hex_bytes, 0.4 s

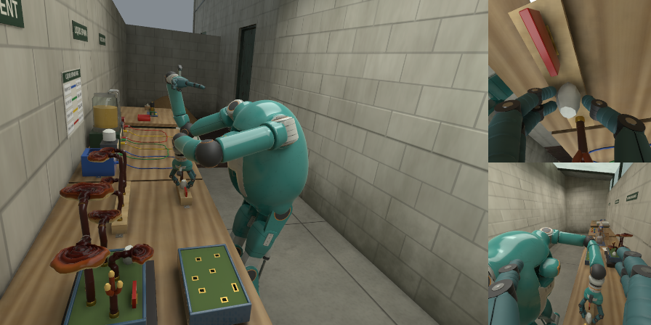R -258 127 1474, 54 7 -84, -84 -2 -55, 126, tips 0 -75 146, 12 74 147, -12 74 147. L -232 555 1282, 1 95 31, -100 0 3, 35, tips 0 26 146, 12 -26 147, -12 -25 147. Base. Camera 616, 3 31 95, 100 -10 0

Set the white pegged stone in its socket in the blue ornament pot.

800800800800800800000800800800800800800800800800800800800800800800E4B8007BC7EB8008297F180083C7FA800800800
